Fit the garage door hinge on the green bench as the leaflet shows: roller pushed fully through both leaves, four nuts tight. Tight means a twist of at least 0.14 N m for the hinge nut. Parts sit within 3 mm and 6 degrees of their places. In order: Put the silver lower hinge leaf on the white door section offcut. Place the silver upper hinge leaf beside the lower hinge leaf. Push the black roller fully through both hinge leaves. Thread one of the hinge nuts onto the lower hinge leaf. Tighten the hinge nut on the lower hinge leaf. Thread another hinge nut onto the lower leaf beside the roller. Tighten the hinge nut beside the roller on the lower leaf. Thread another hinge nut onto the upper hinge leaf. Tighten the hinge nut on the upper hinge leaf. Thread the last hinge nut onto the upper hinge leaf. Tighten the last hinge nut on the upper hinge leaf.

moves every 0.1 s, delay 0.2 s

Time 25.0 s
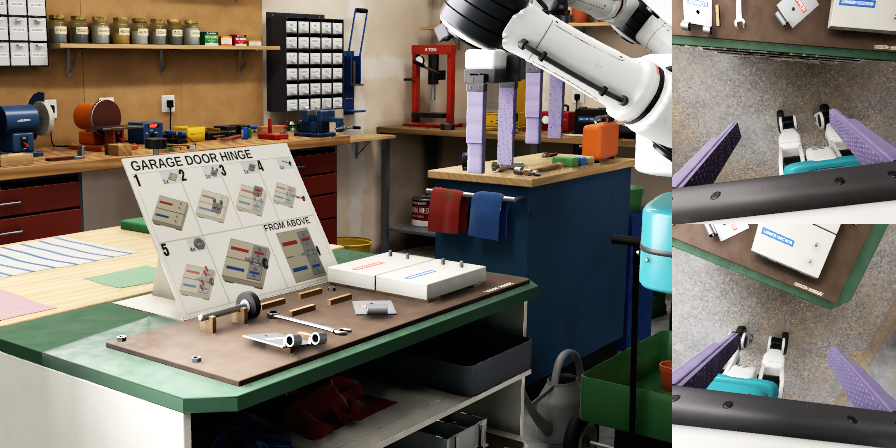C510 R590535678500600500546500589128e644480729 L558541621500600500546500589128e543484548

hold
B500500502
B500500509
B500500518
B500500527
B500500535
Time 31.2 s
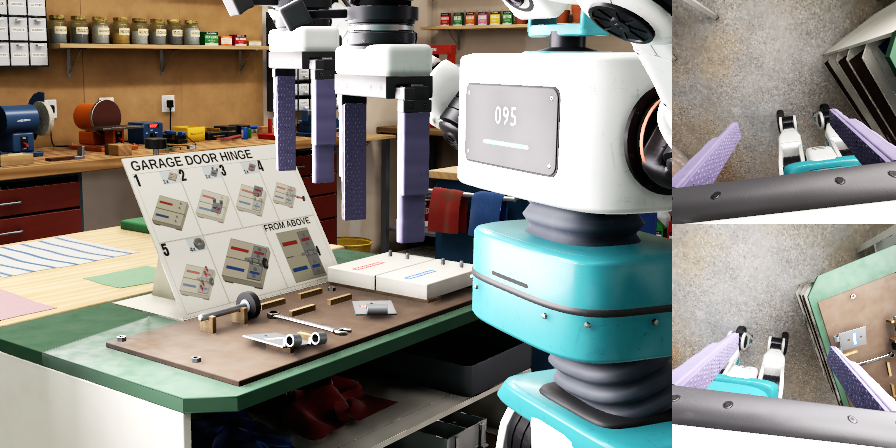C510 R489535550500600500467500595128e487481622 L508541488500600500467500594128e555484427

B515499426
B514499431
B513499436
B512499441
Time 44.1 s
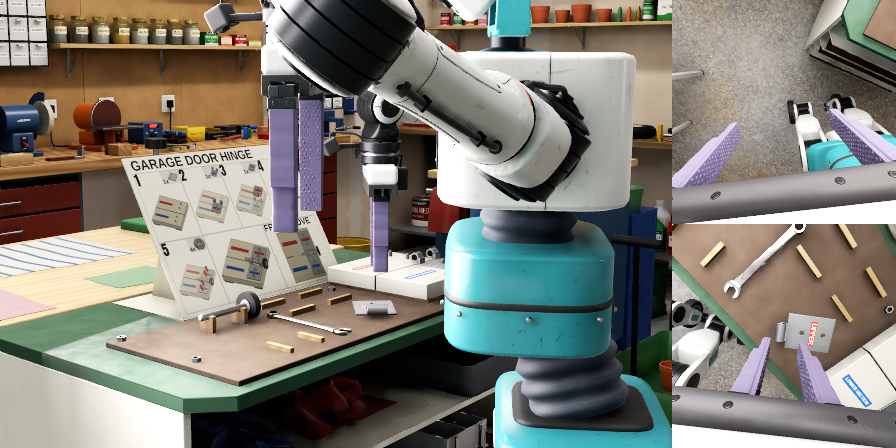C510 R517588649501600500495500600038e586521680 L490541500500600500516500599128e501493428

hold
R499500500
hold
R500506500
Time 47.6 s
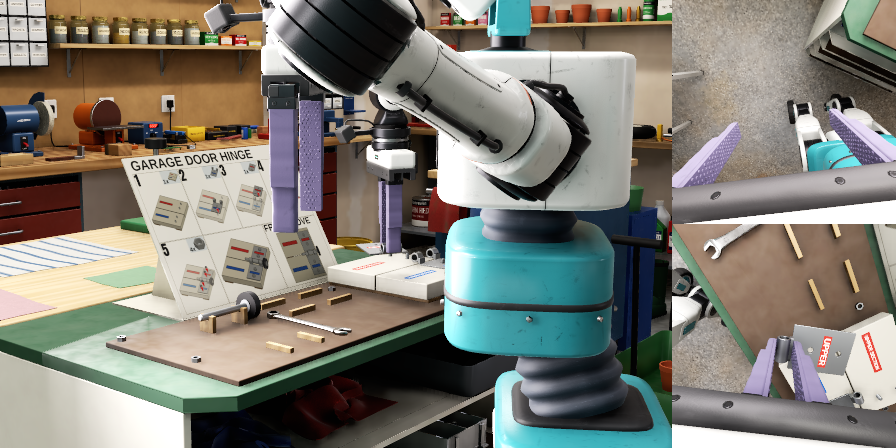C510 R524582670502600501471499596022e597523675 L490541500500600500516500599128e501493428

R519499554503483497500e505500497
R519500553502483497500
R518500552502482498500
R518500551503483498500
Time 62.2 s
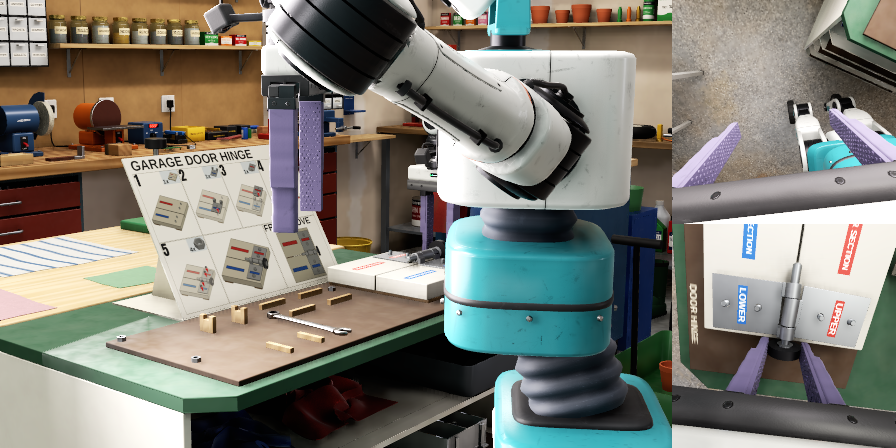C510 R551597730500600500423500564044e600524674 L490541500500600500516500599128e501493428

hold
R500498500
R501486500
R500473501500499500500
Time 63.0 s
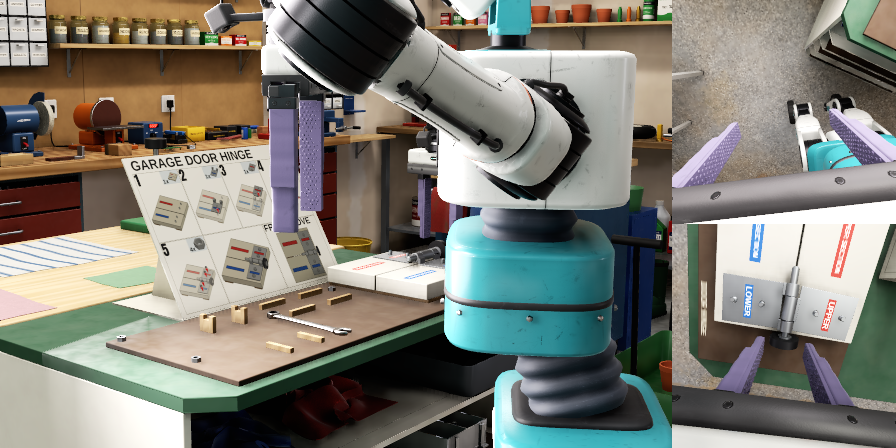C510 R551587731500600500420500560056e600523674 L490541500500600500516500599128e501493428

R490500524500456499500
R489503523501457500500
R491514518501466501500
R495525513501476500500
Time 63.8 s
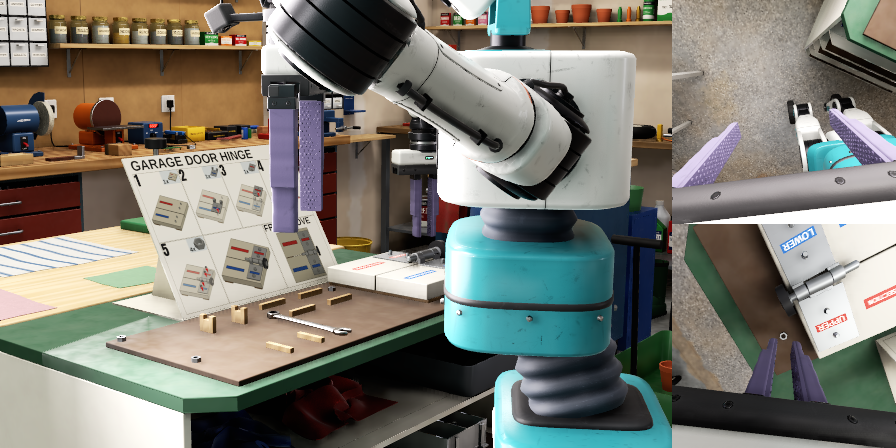C510 R544593745500600499404500471020e582520681 L490541500500600500516500599128e501493428

hold
hold
R500486500
R500473500500501500500
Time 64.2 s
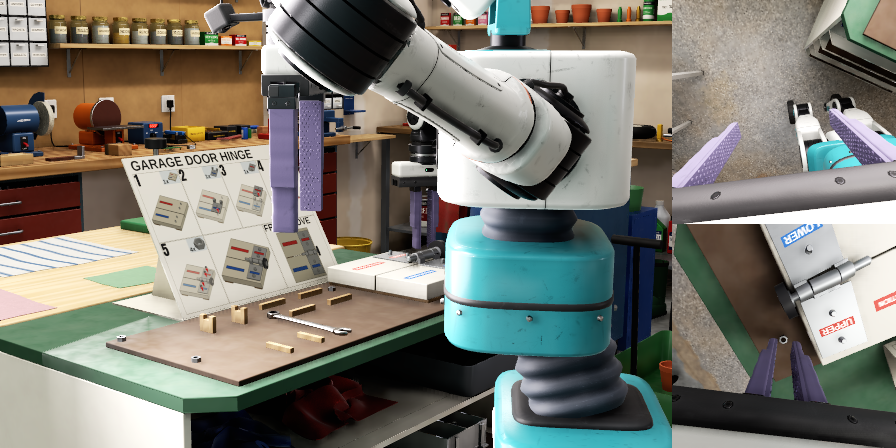C510 R544596745500600500404500472020e582520681 L490541500500600500516500599128e501493428

R500469500500509500500e502501499
R501472500500518500500e499502499
R500483501500531500500e498501500
R500494501500542500500e498500500
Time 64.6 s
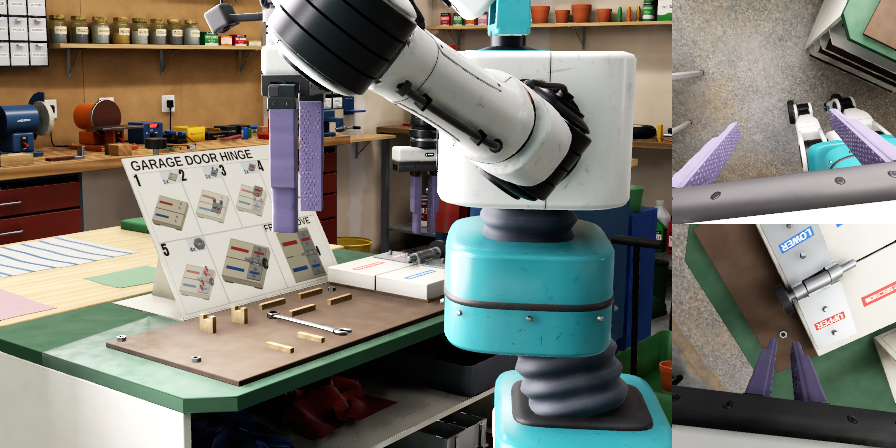C510 R544585745500600500402500481020e583520680 L490541500500600500516500599128e501494428

R500500500500546499500
R500504500500545500500
R500515500500535500500
R501526500500523500500
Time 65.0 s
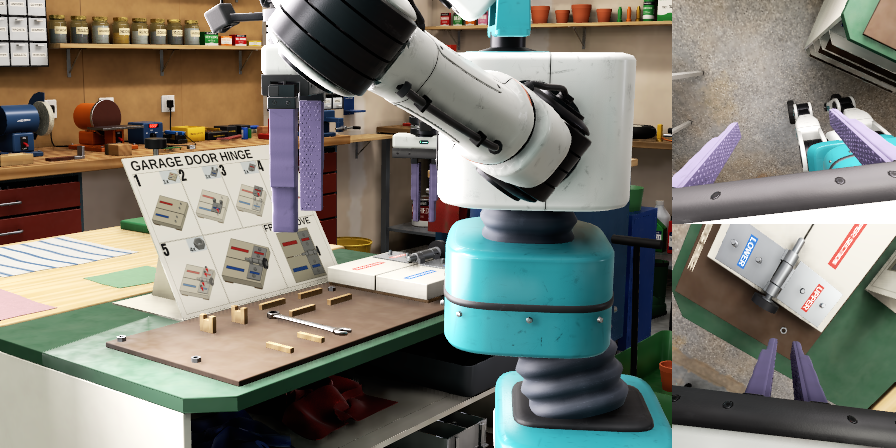C510 R545582745500600500406500534020e583520680 L490541500500600500516500599128e501493428

R500530500500511500500
R500526500
R500515500
hold
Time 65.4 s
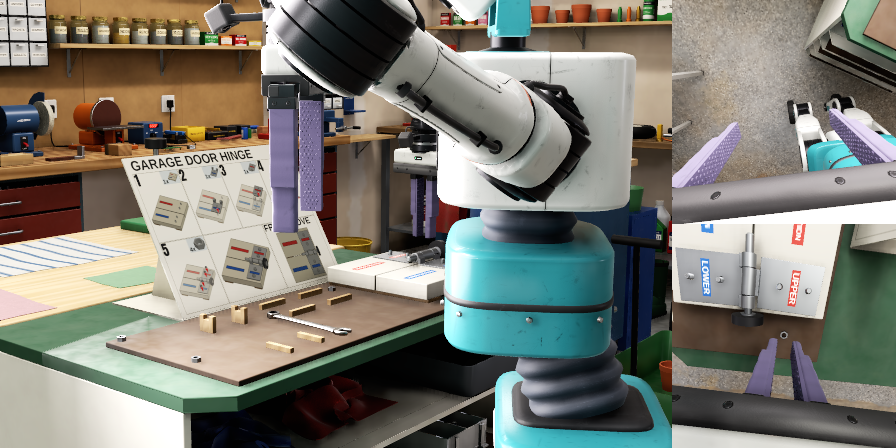C510 R545593745500600500426500567020e583521680 L490541500500600500516500599128e501493428

R500500500
hold
R500502500
R500509500
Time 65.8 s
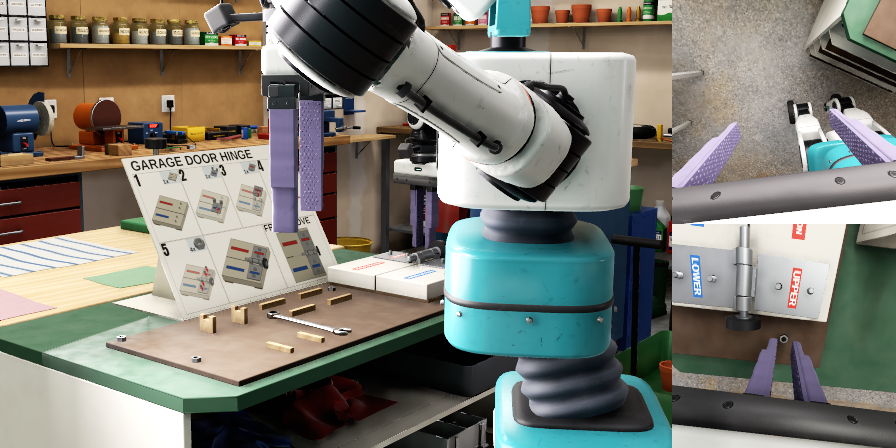C510 R545596745500600500425500567020e583521681 L490541500500600500516500599128e501493428

R500516500
R500517500
R500515500
R499513500
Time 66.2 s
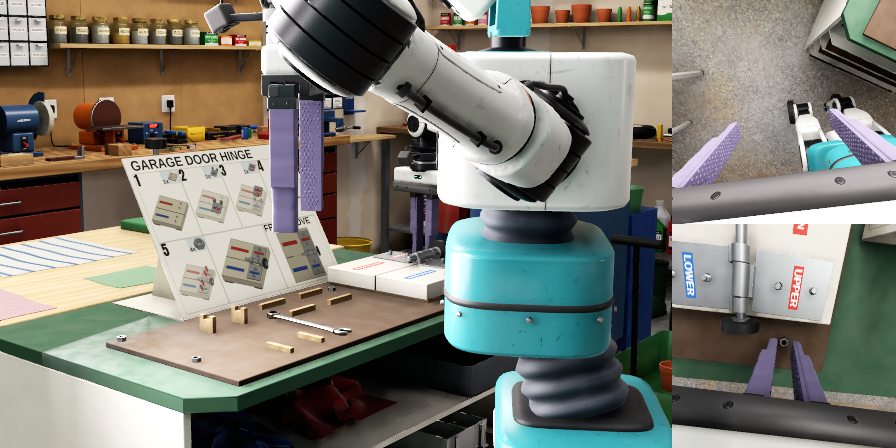C510 R545600745500600500425500567020e582521681 L490541500500600500516500599128e501493428

R499512500
R500507500
hold
R500500500
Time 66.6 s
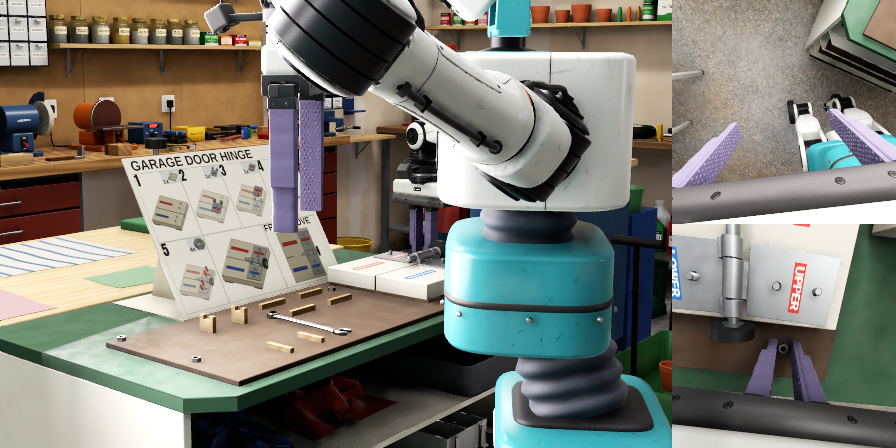C510 R544606745500600500425500566020e580521681 L490541500500600500516500599128e501493428

R500500500499501500480
hold
R500500500500500500500
hold
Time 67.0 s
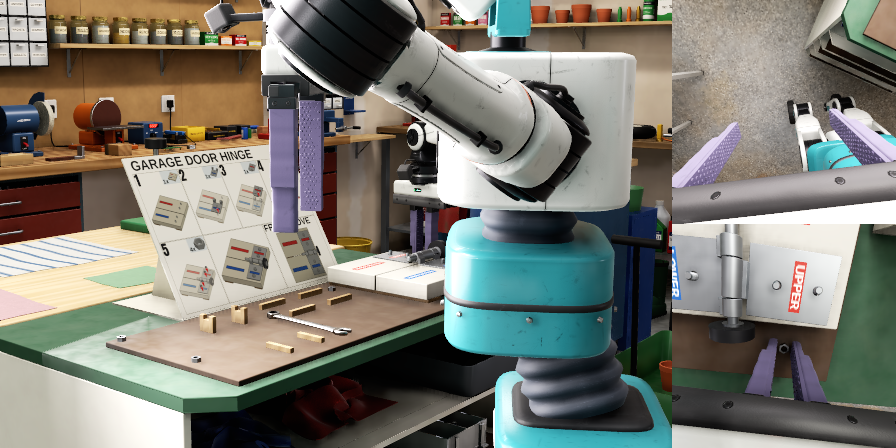C510 R545606745500600500426500567020e580521681 L490541500500600500516500599128e501493428

hold
hold
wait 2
R500485500
R500470501
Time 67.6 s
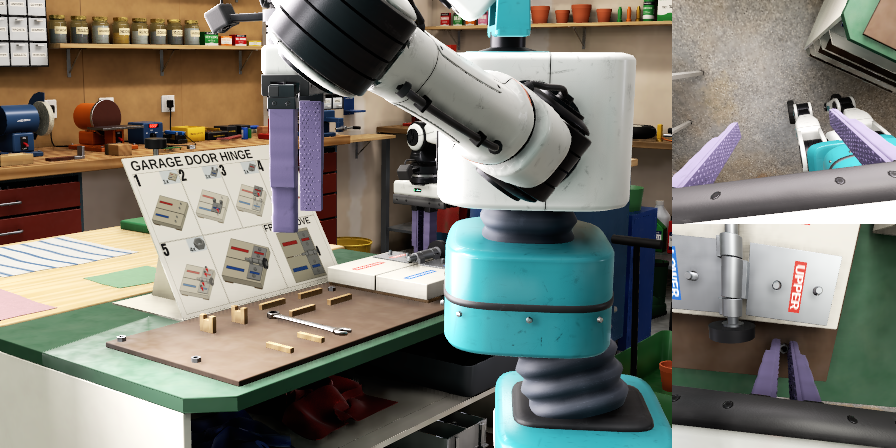C510 R545606745500600500426500567012e580521681 L490541500500600500516500599128e501493428

R501461500500500500500
R501458498500498500500
R503462492500492500500e512501496
R507470483500484500500e520505494
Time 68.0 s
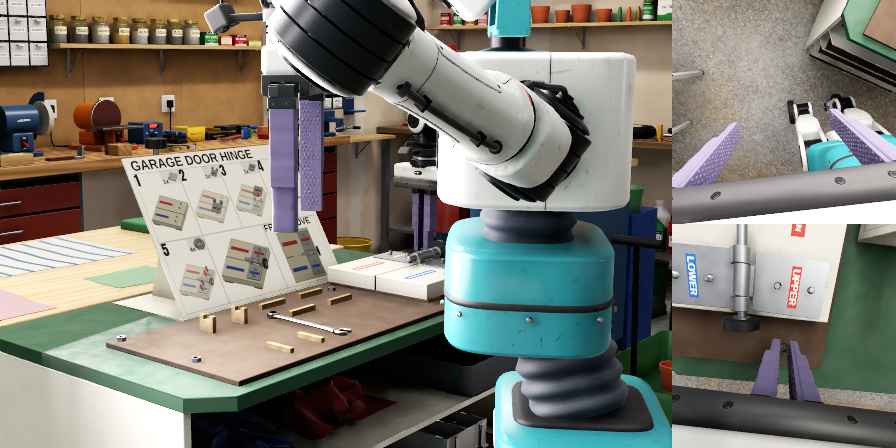C510 R544595745500600500426500567012e583520681 L490541500500600500516500599128e501493428

R511483473500473499500
R514495465499464499500
R515500461499461500500
R515501460499460500500
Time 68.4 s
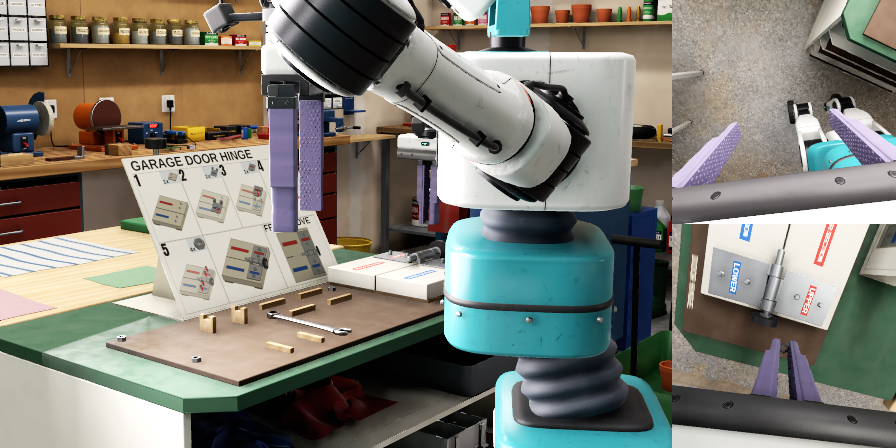C510 R547582738500600501411499546012e592522678 L490541500500600500516500599128e501493428

R515501460499460500500e531506481
R514501461498461500500
R513502464498464500500
R511504470499469499500
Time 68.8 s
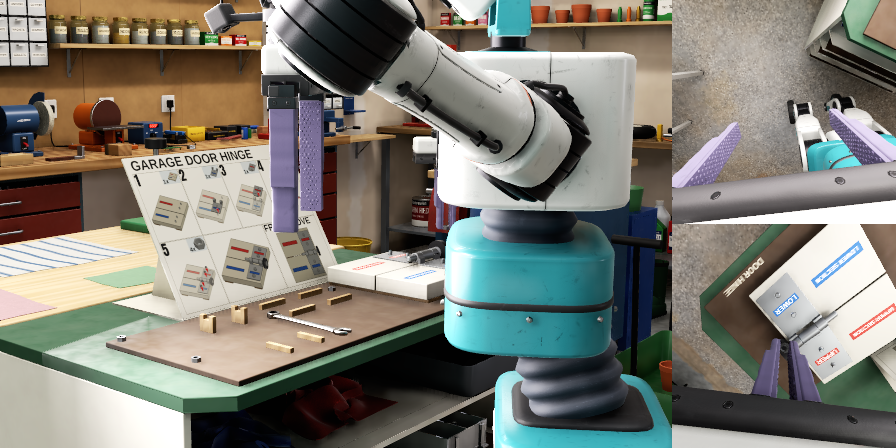C510 R554582721500600502401500488012e608524669 L490541500500600500516500599128e501493428

R508511479499479499500
R505516487499488500500
R502512494499494501500
R500504498
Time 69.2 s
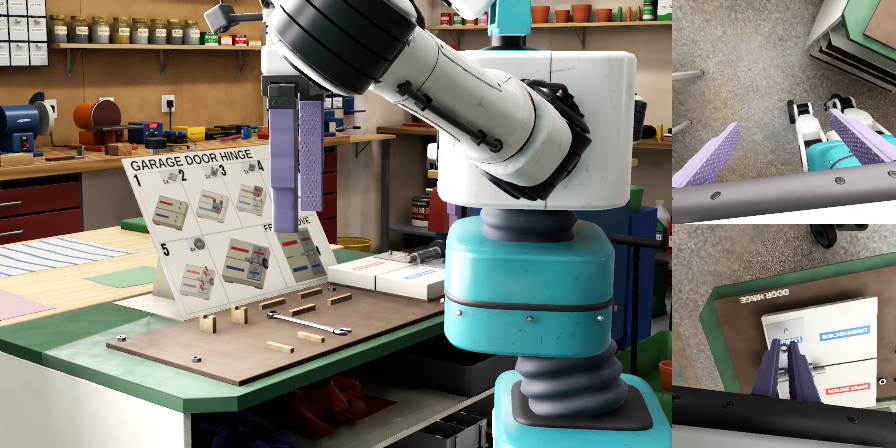C510 R559584708500600501416501446012e617524662 L490541500500600500516500599128e501493428

hold
hold
R500509500e498505501
R500518500
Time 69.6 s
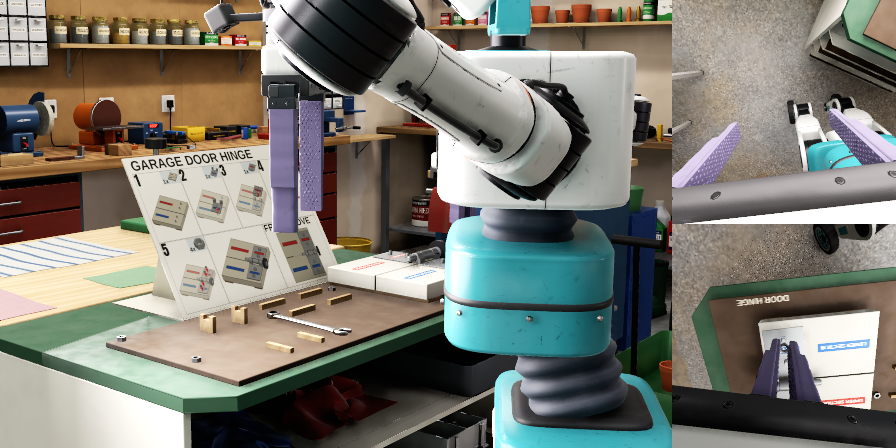C510 R559587707499600500419499441012e619525661 L490541500500600500516500599128e501493428

R500517501
R500511501
R500508500
R500507500500504500500
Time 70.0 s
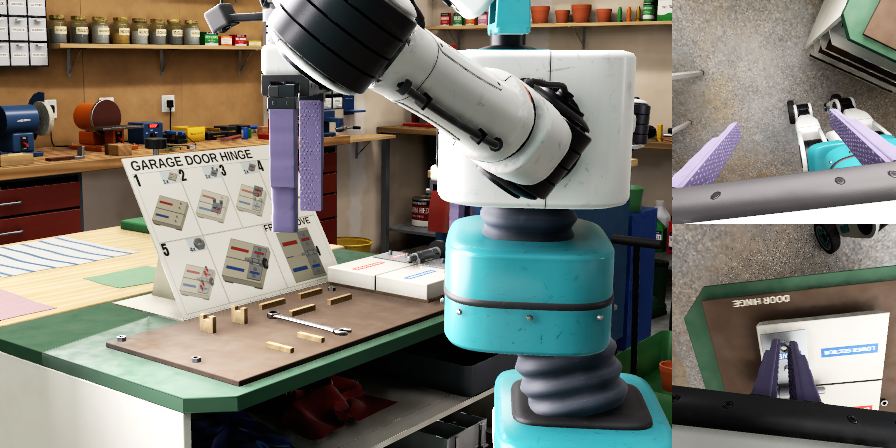C510 R559594707500600500419500441012e618526661 L490541500500600500516500599128e501493428

R500504500500525500500e500503500
R500501500500547500500e500503500
R500501500500557500500e499506500
R500501500500559500500
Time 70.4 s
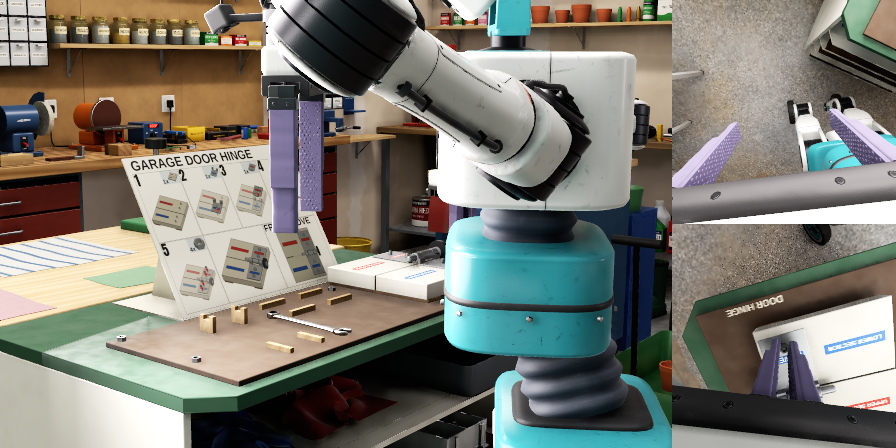C510 R559596707500600500407500464012e618527661 L490541500500600500516500599128e501493428

R500501500500558500500
R500501500500558500500e499505500
R500501500500558500500
R500501500500559500500e499506500
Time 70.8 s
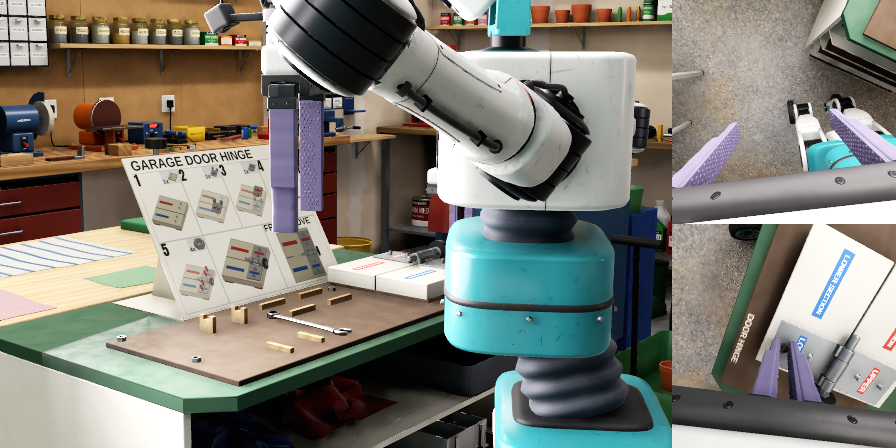C510 R559596707500600500414500550012e618528661 L490541500500600500516500599128e501493428

R500501500499559500500
R500501500499558501500e499505500
R500501500500558500500
R500501500500558500500e499505500
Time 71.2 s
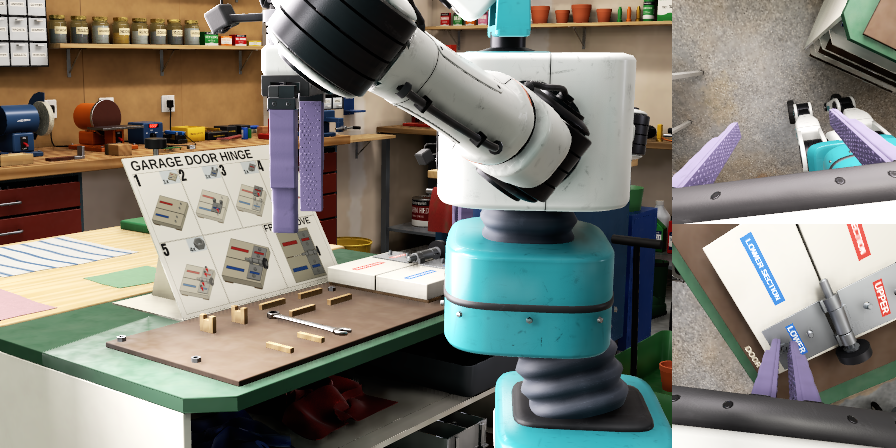C510 R559596707500600500486500599012e618531660 L490541500500600500516500599128e501494428

R499501500500558500500
R499501500500559500500e499508499
R499501500500559501500
R499501500500558501500e499508499
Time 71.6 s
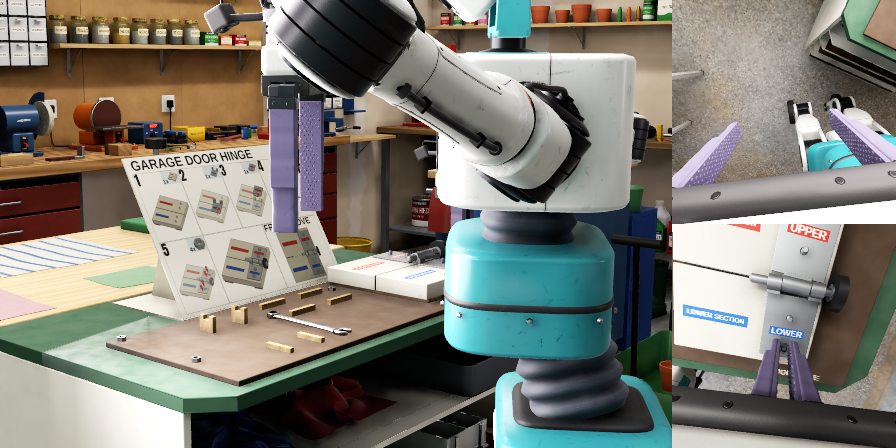C510 R559596707500600500576499565012e618533660 L490541500500600500516500599128e501493428

R499501500500558501500
R499501500500559501500e498509499
R499501500500559501500
R499501500500558501500
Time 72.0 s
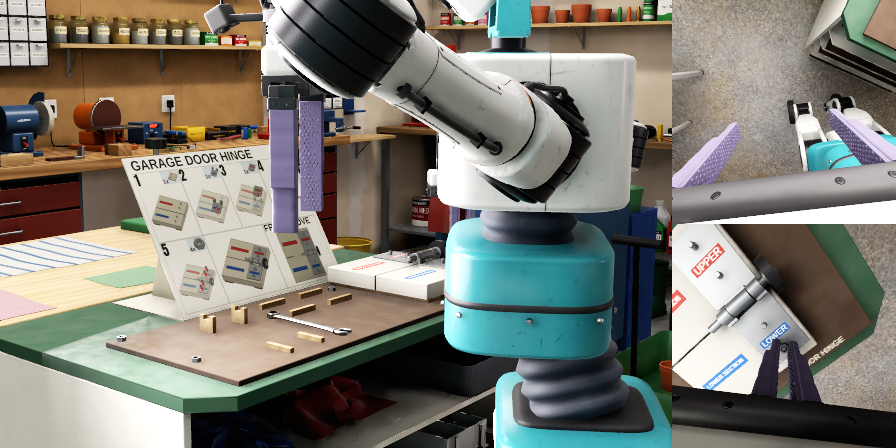C510 R559596707500600500600500492012e617535660 L490541500500600500516500599128e501494428

R499501500500558501500e501497500
R499501500500558501500
R499501500500558501500
R499501500500558501500e498509499
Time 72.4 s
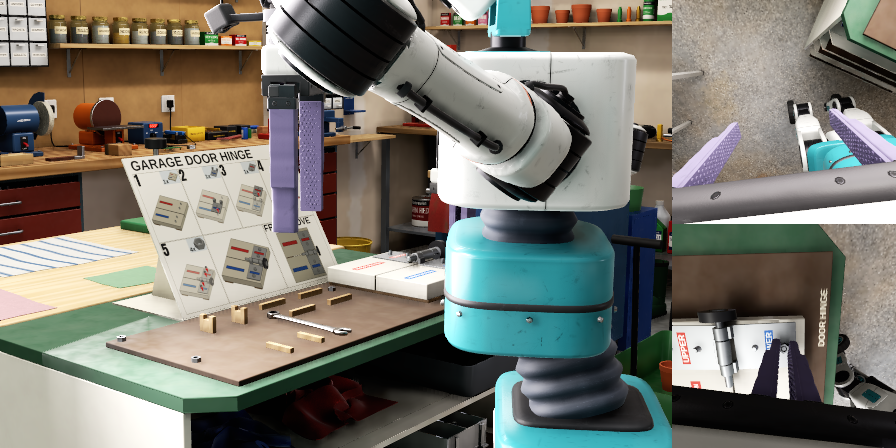C510 R559596707501600500547500411012e617536660 L490541500500600500516500599128e501493428

R499501500500552501500
R499501500500543501500
R499501500500525501500
hold
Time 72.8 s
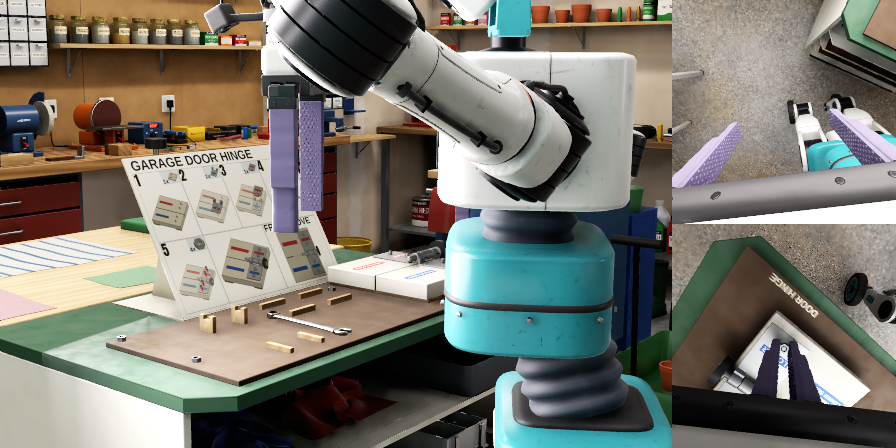C510 R559596707501600500478500403012e616538660 L490541500500600500516500599128e501493428

hold
hold
R499501500500500500510
R499501500500500500507
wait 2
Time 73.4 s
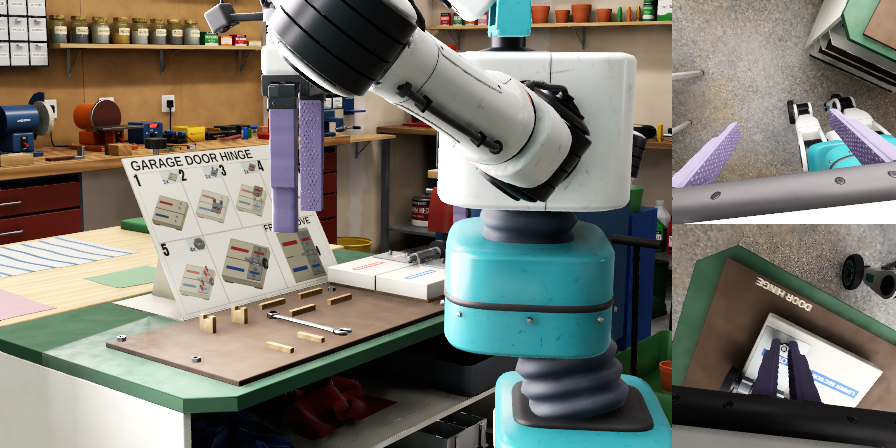C510 R559596707501600500463500407012e616539660 L490541500500600500516500599128e501493428

hold
hold
R501499500500486501500
R501499500500463500500e502497499
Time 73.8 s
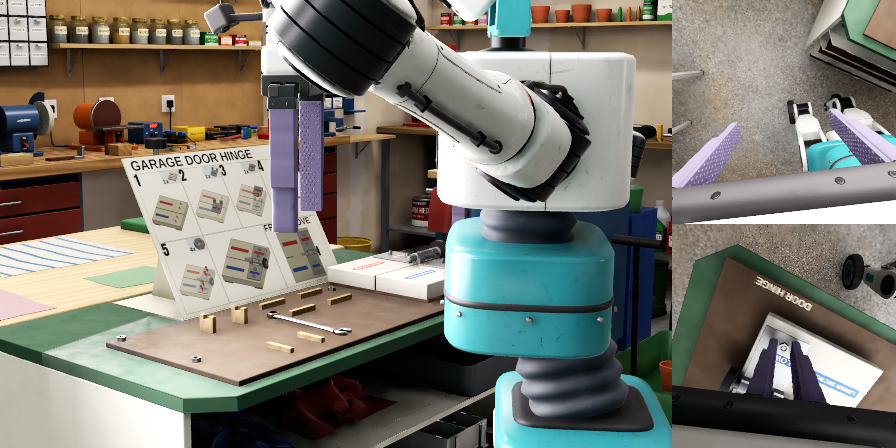C510 R559596707500600500463500407019e616539660 L490541500500600500516500599128e501493428

R500499500500447500500
R499500500500442500500e501494501
R500500500500441500500
R500500500500441500500e501494501
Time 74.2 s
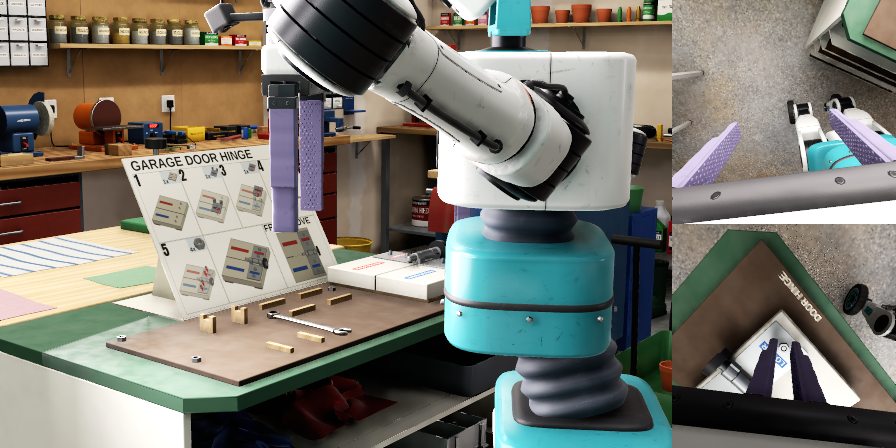C510 R559596707500600500522500402019e617537660 L490541500500600500516500599128e501493428

R500500500500442500500
R500500500500442500500e502493500
R500500500500441500500e501496500
R500500500500441500500
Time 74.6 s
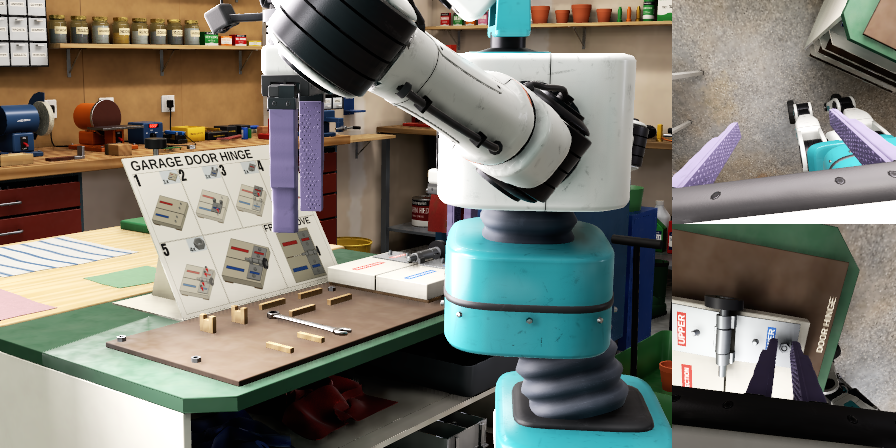C510 R559596707500600500585500447019e618534660 L490541500500600500516500599128e501494428

R500500500501442500500e500495501
R500500500501442500500
R500500500500442500500e500495501
R500500500500442499500
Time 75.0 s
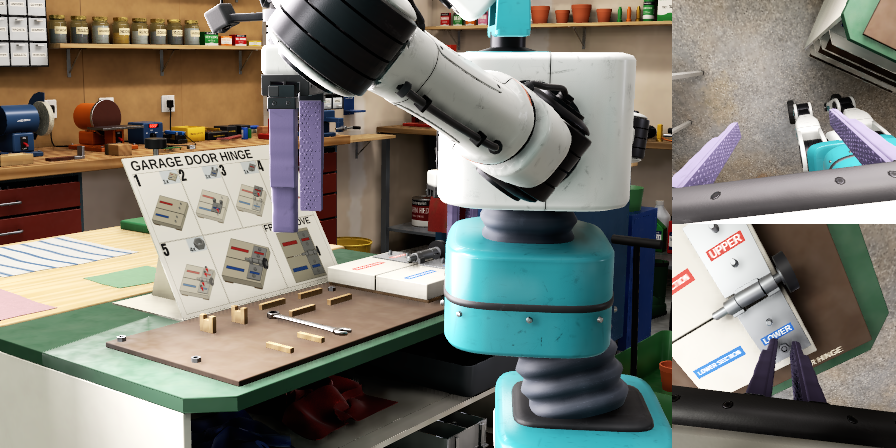C510 R559596707500600500594500533019e618532660 L490541500500600500516500599128e501493428

R500500500500441499500e500495501
R500500500500441500500
R500500500500442500500e500499500
R500500500500442500500
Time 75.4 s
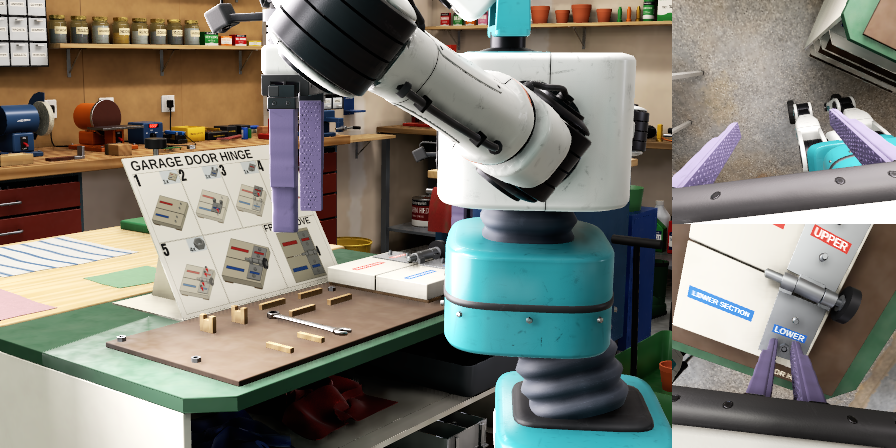C510 R559596707500600500533500594019e618529661 L490541500500600500516500599128e501493428

R500500500500442500500e502497499
R501500500501442500500
R500500500501441500500e500498500
R500500500500441500500
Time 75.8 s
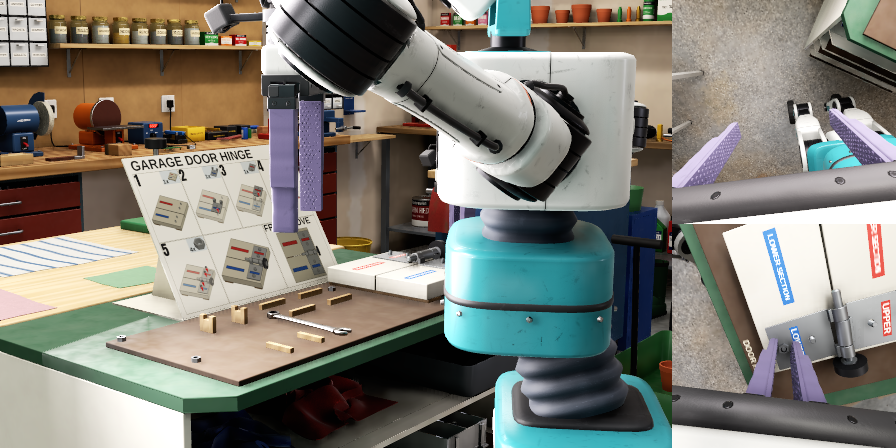C510 R559596707500600500447500585019e618528661 L490541500500600500516500599128e501494428

R500500501500446500500
R500500500500454500500e500500500
R500500500500468500481
R500500500500486500500
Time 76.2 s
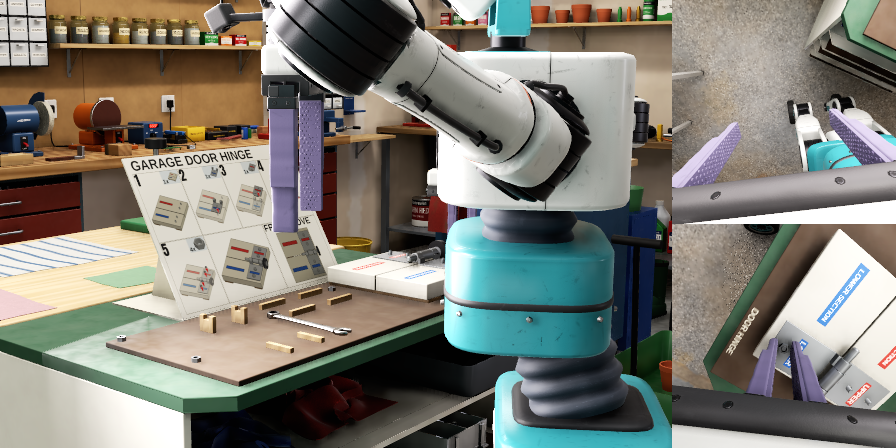C510 R559596707500600500400500505019e618526661 L490541500500600500516500599128e501493428

R500500500500497500500
hold
hold
hold
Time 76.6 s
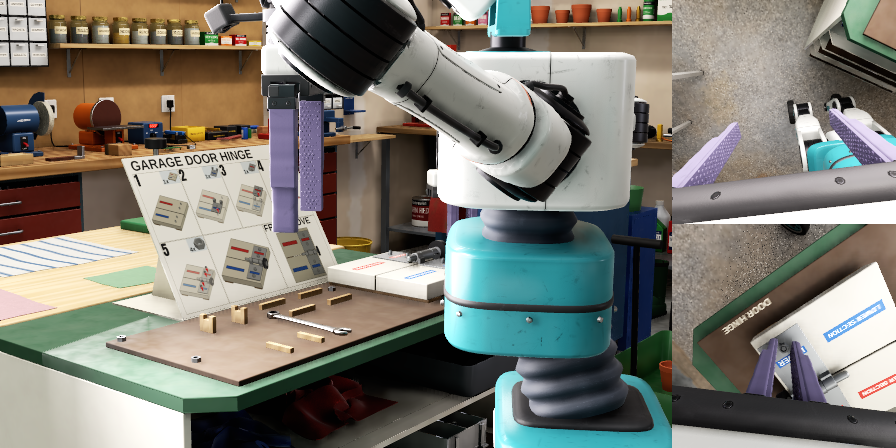C510 R559596707500600500401500485012e618526661 L490541500500600500516500599128e501493428

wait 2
R500500500500525500500
R500500500500550500500e501502499
R499500500500558500500
R499500500500558500500e501504499
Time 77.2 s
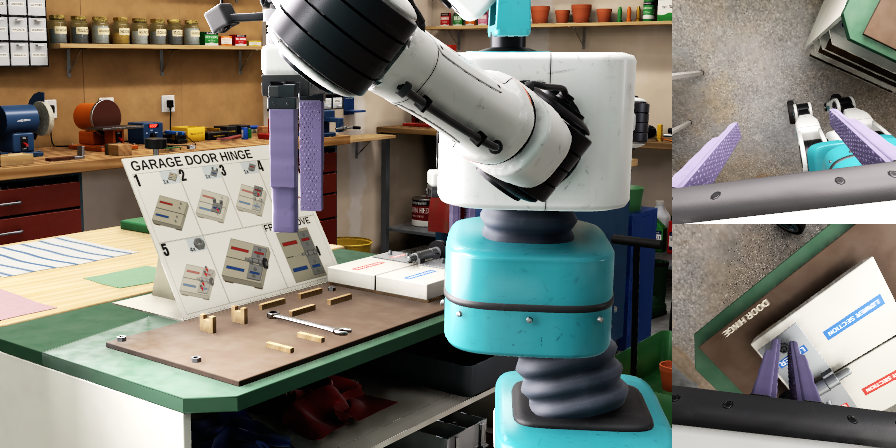C510 R559596707500600500401500511012e618526661 L490541500500600500516500599128e501493428

R499500500500558501500
R500500500500558500500e499505500
R500500500500558500500
R499500500500559500500e500506499
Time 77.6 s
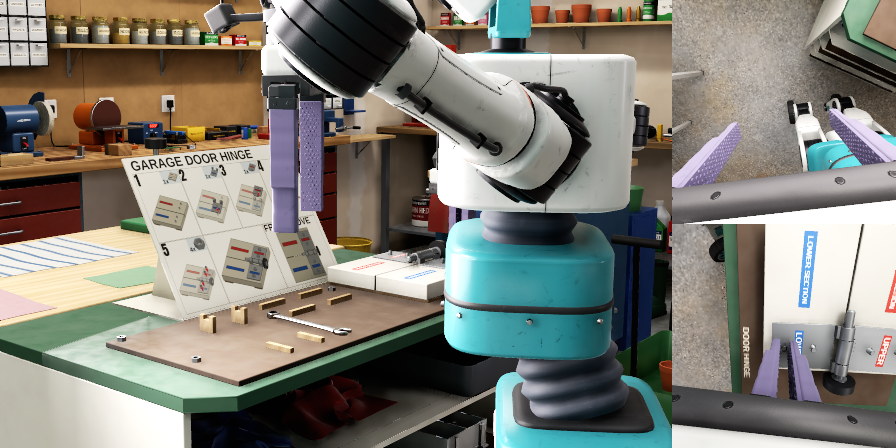C510 R559596707500600500437500578012e618527661 L490541500500600500516500599128e501494428

R499500500500559500500
R499500500500558501500
R500500500500558501500e500505499
R500500500500559501500
